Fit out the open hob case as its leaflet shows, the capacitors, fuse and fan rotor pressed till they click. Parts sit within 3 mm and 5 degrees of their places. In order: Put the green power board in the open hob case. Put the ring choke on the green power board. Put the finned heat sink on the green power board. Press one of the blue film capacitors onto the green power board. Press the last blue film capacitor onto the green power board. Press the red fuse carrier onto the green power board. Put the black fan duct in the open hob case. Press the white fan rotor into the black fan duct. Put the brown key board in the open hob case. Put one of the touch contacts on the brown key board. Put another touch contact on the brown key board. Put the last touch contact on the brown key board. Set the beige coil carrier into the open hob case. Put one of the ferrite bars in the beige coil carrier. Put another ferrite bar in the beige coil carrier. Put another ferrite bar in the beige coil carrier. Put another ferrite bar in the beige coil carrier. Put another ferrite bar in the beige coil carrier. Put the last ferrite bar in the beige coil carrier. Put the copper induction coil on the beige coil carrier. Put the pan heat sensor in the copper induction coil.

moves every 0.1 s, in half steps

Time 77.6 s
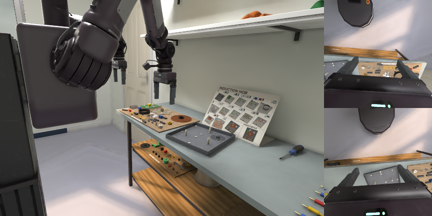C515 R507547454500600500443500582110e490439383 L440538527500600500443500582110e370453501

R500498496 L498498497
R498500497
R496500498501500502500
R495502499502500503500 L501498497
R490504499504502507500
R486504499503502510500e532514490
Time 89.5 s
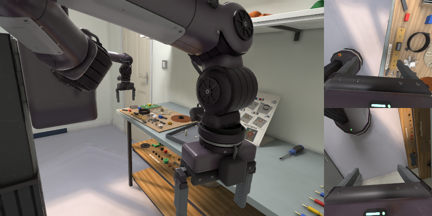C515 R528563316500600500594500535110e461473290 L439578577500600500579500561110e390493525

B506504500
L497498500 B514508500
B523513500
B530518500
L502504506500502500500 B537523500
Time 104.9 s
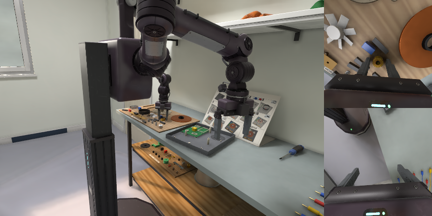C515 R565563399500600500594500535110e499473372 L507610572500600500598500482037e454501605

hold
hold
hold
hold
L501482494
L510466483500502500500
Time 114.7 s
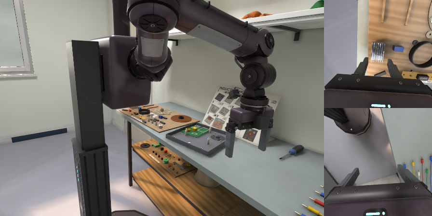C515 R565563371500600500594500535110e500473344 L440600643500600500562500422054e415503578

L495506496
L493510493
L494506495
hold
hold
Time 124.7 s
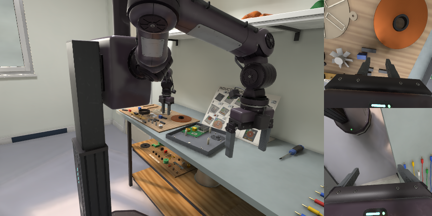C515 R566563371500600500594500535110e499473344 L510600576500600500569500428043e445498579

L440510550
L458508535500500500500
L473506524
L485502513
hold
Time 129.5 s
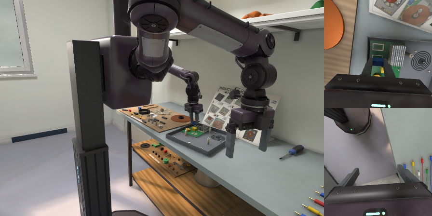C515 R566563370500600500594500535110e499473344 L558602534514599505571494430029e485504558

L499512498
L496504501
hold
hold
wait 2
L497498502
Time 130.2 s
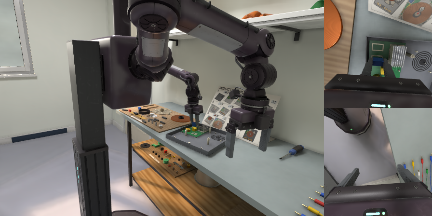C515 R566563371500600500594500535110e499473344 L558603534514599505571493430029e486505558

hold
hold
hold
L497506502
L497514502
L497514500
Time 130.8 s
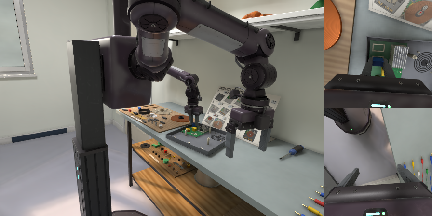C515 R566563371500600500594500535110e499473344 L558606534514599505571494430029e486506558

L498508501
L497502502
L491500501
L492500499502498503500
L493500497504498509500
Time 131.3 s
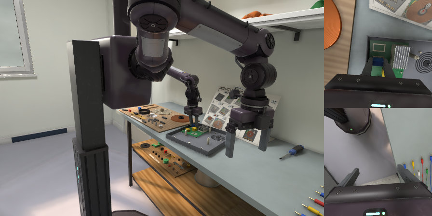C515 R566563371500600500594500535110e499473344 L557606534514599506571494430029e486507558

L494502499499500513500
L497502500495500513500
L497502500492500513500
L498502501491502511500
L498500501493500507500
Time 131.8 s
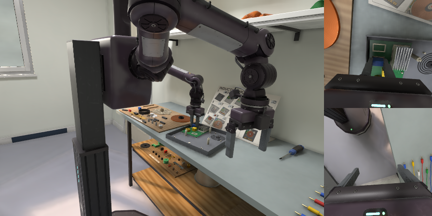C515 R566563371500600500594500535110e499473344 L557607534502600502571500430029e491508552

hold
L498500501500500500500
hold
hold
L498506501500500500500
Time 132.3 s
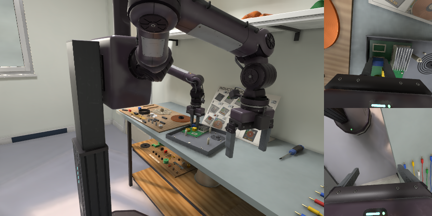C515 R566563371500600500594500535110e499473344 L557607534500600500571500430029e492508551

L498514501
L498522501
L498528501
L498532501
L498532501
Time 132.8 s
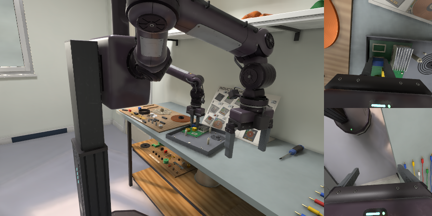C515 R565563370500600500594500535110e500473344 L558607534500600500572500430029e492509550

L498534501
L498532501
L498522501
L498510501
L498500501
L498494501
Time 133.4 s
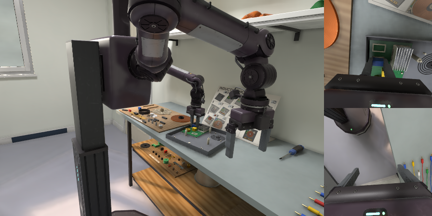C515 R566563371500600500594500535110e500473344 L558607534500600500571500430029e492509551

hold
hold
hold
hold
hold
L498498501
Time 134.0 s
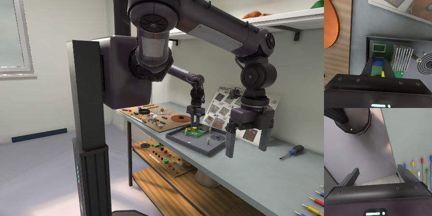C515 R566563371500600500594500535110e499473344 L558607534500600501571501430029e492508551

L498500501499500498510
L497500500499500498508
hold
hold
hold
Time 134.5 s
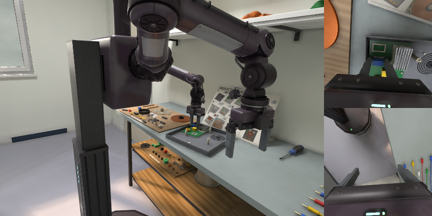C515 R566563371500600500594500535110e499473344 L558607534500600500571500430037e492508551

hold
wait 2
L496478501e504482499
L492456506500498500500
L466452532500488500500
L435462561500476500500
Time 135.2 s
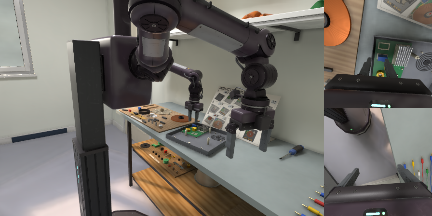C515 R566564370500600500594500535110e499473344 L553599538500600500576500434037e488503555

L416478585500466500500
L404494596500462500493
L401500598500462500500
L402502597498462501500
L401502596498460501500e405496539
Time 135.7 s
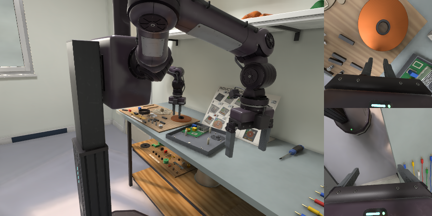C515 R566563371500600500594500535110e499473344 L530598562500600500592500462030e462502574

L400502597500460500500
L401500598500462500500
L399502600500462500500
L401502598500460500500
L402502597501460502500
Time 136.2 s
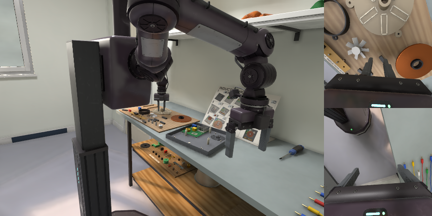C515 R566563371500600500594500535110e499473344 L501598592500600500600500503030e435503580

L402502597501462502500e433500499
L401502598500462500500e442496495
L402502597500460500500
L402504597500460500500
L406508592500464500500
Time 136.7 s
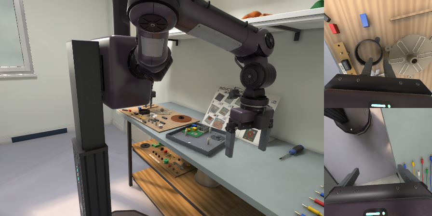C515 R565563371500600500594500535110e499473344 L474600619500600499592500539030e419503579

L414508586501466502500
L426508572501470502500
L440506558502476499500
L458504540502484499500
L471502525501490502500
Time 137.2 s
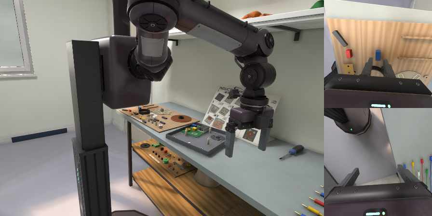C515 R565563371500600500594500535110e500473344 L457602635501600500581500559030e417505578

L487500512501494502500
hold
hold
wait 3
L500498497
L501498494
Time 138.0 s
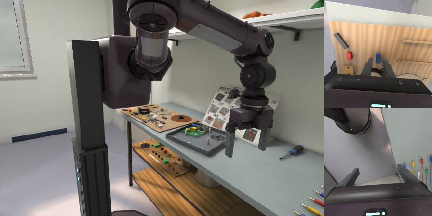C515 R565563371500600500594500535110e499473344 L456602636500600500580500560030e418506579

hold
hold
hold
L500514500500498500500
L500528500500496500500
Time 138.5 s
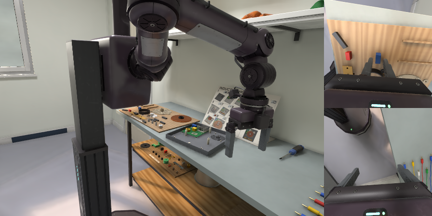C515 R565563371500600500594500535110e499473344 L457604636500600500579500561030e419506579

L499532498
L499526498
hold
L499502498
hold
L499498498500500500470
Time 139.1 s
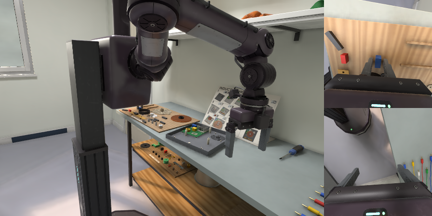C515 R565563371500600500594500535110e499473344 L457609636500600500579500562030e421508579

hold
hold
hold
hold
hold
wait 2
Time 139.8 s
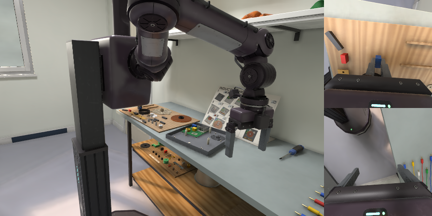C515 R565563371500600500594500535110e499473344 L457609636500600500579500561015e421508579

L501476494
L511456487502500499500
L542450465500498497500e486476498
L575456439499496496500e494480499
L596472421499496496500e507488503
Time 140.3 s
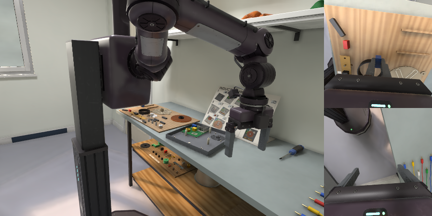C515 R565563371500600500594500535110e499473344 L466600629502600500578498563015e417504578

L606488414501496494500
L611496411501496494500
L608498410500496493500
L608496410500496493500
L606496411498496494500e563502506
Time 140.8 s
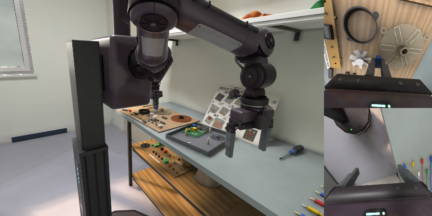C515 R566563371500600500594500535110e500473344 L495598605507600501575494566015e425504580

L609496412498496494500e574498501
L609496412500496493500
L609498412500496493500
L605500413500496493500
L601500418500496493500
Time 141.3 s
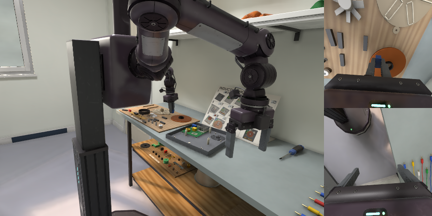C515 R566563371500600500594500535110e500473344 L526598581513599501572490569015e447506579

L594504422499496496500e590510475
L581504432499496496500e579504473
L565504446499496496500
L545502463499498496500
L526502479
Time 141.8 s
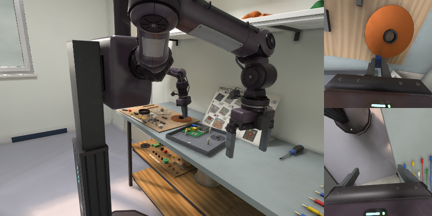C515 R566563370500600500594500535110e499473344 L547599564516599501569488571015e465508572

L510500490
hold
hold
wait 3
L497500502
hold
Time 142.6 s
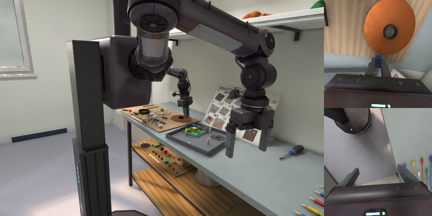C515 R566563371500600500594500535110e499473344 L549599563517599501569488571015e467509572

hold
L496498501
hold
B500499500
B500492500
B500479500
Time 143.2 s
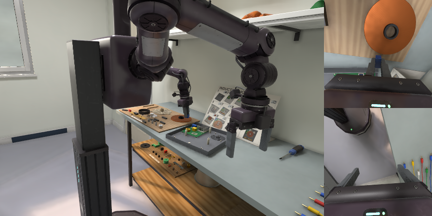C515 R566563370501600499594500535110e500473343 L549600562517599500569488571015e467509571

B500466501
B500457501
L505496489503500500500 B500454501
L500498497 B500456500
B501465500
